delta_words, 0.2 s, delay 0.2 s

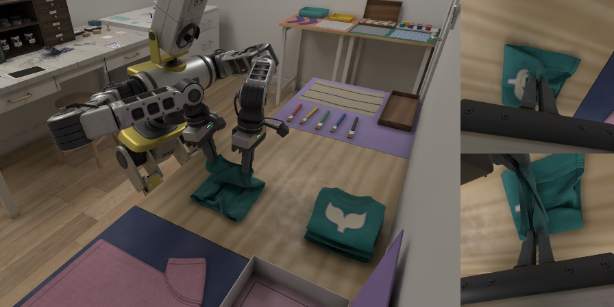R -48 547 797, 26 97 3, -48 16 -86, 6. L 50 547 745, -4 100 -3, -49 -4 -87, 6. Base. Camera 660, 0 56 83, 100 -1 0

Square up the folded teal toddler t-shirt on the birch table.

R left 7 down 12 near 14 tipaway 1 tipright 1 close 1 L left 7 down 12 near 13 tipaway 0 close 1 B500500500
